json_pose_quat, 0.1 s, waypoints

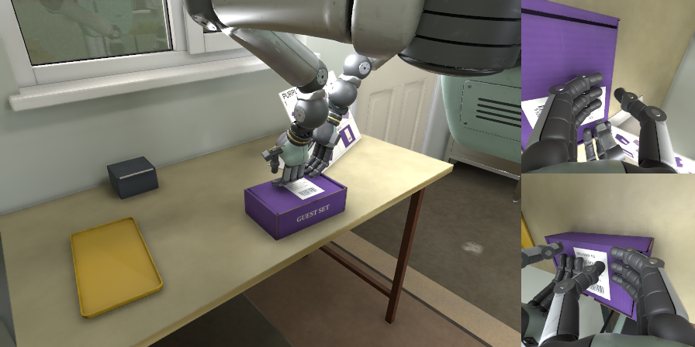R 534 -13 97, 8 48 -87, -1 -88 -48, 6, tips 0 -14 145, 23 11 146, 0 10 146, -23 10 145. L 545 75 106, 49 -1 -87, 87 -5 49, 17, tips 0 18 145, 23 -16 147, 0 -16 146, -23 -16 146. Base. Camera -102 609 544, 72 -52 -46, -60 -80 -2
{"right": {"position": [0.534, -0.013, 0.097], "rotation": [0.248, -0.968, 0.016, -0.035], "gripper": 0.006, "thumb": [0.000, -0.014, 0.145], "index": [0.023, 0.011, 0.146], "middle": [0.000, 0.010, 0.146], "ring": [-0.023, 0.010, 0.145]}, "left": {"position": [0.545, 0.075, 0.106], "rotation": [0.175, 0.703, 0.666, 0.181], "gripper": 0.017, "thumb": [0.000, 0.018, 0.145], "index": [0.023, -0.016, 0.147], "middle": [0.000, -0.016, 0.146], "ring": [-0.023, -0.016, 0.146]}, "base": [0.000, 0.000, 0.000]}

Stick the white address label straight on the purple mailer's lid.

{"right": {"position": [0.532, -0.012, 0.092], "rotation": [0.248, -0.968, 0.014, -0.035], "gripper": 0.009, "index": [0.023, 0.013, 0.146], "middle": [0.000, 0.012, 0.147], "ring": [-0.023, 0.017, 0.150]}, "left": {"position": [0.551, 0.075, 0.093], "rotation": [0.177, 0.702, 0.665, 0.180], "thumb": [0.000, 0.018, 0.144], "index": [0.023, -0.017, 0.147], "middle": [0.000, -0.017, 0.146]}}
